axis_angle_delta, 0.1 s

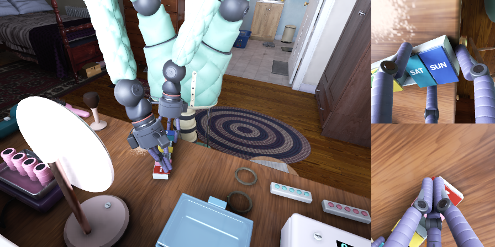R 593 18 803, 21 44 -87, 95 -30 8, 2. L 421 -17 777, 21 -6 -98, -97 -12 -20, 60. Camera 999 111 1274, -80 -8 -59, -13 99 4

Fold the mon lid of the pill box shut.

right position: -0.1 0.2 -1.6; rotation: 0.75 0.66 0.00 0.1; gripper: 0.0
left position: 0.1 -0.1 -0.1; rotation: 0.22 -0.95 -0.22 0.5; gripper: 5.6
